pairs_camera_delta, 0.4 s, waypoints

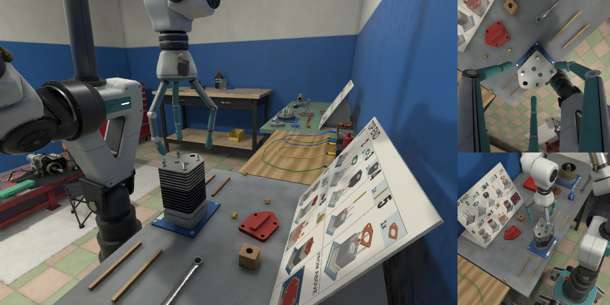R -107 -22 555, 2 93 36, -99 -3 16, 104, tips 0 -59 200, 50 29 200, -51 29 200. Camera 392, -2 -93 -36

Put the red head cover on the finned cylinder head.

position x=+128 y=+20 z=-24 rotation rx=+0.3 ry=+9.1 rz=+3.5 grip=-1 thumb thumb_x=+0 thumb_y=+0 thumb_z=+0 index index_x=-1 index_y=+0 index_z=+0 middle middle_x=+1 middle_y=+0 middle_z=+0
